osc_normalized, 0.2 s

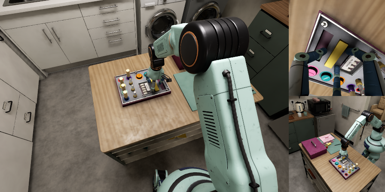R 528 220 36, 0 0 -100, -43 90 0, 57, tips 0 -37 146, 30 17 147, -33 19 146. Base. Head 7 59. Camera 37 218 700, 52 6 -85, 12 -99 0

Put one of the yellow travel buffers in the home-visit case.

[0.000, 0.000, 0.050, 0.000, 0.000, 0.000, 0.19, 0.000, 0.000, 0.000, 0.013, 0.006, -0.001, 0.000, 0.000, 0.000, 0.000, 0.000, 0.000, 0.000, 0.000]
